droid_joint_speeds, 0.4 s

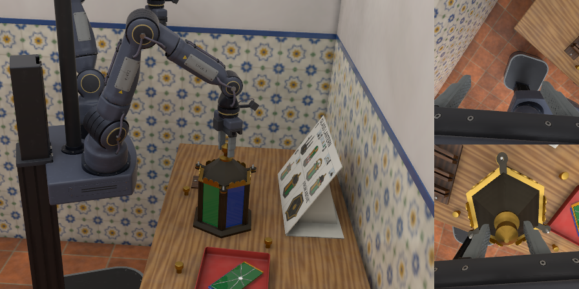R joints -23 20 -37 103 -9 57 -15, 427 -294 266, -1 0 -100, 15 -99 -1, 52. L joints -7 -5 -10 88 -21 96 7, 341 349 471, 0 0 -100, 22 -98 0, 110. Torso joints 577. Camera -126 -1804 1040, 30 86 -43, 95 -31 4

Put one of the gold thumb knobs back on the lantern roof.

[-0.07, -0.16, -0.02, -0.31, -0.06, 0.45, 0.07, 0.55, 0.00, 0.00, 0.00, 0.00, 0.00, 0.00, 0.00, 0.00, 0.000]
